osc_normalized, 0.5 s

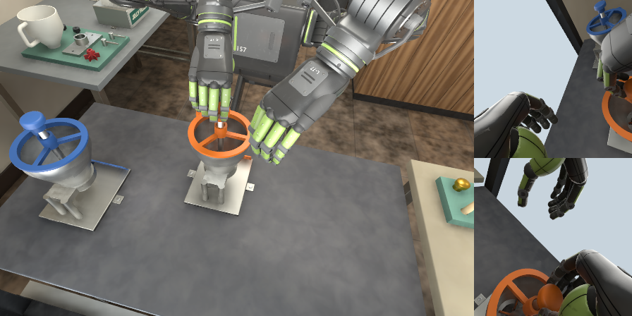R 531 24 273, 3 2 -100, 97 26 3, 30, tips 15 25 123, 20 70 126, 3 70 125, -12 63 121, -27 64 109. L 615 146 314, -1 -2 -100, -76 65 0, 50, tips 15 -14 124, 21 -79 126, 4 -80 125, -13 -80 122, -27 -82 110. Base. Camera 918 151 632, -60 -14 -79, -28 96 5

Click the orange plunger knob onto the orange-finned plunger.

[0.001, -0.004, 0.030, -0.013, 0.004, 0.001, 0.69, -0.010, -0.039, 0.034, 0.004, 0.024, 0.014, 0.004, 0.011, 0.010, 0.000, 0.000, 0.000, 0.000, 0.000, 0.000, 0.003, 0.001, -0.001, 0.000, 0.000, 0.000, -0.04, 0.000, 0.000, 0.000, 0.000, 0.000, 0.000, 0.000, 0.000, 0.000, 0.000, 0.000, 0.000, 0.000, 0.000, 0.000, 0.000, 0.000, 0.000]
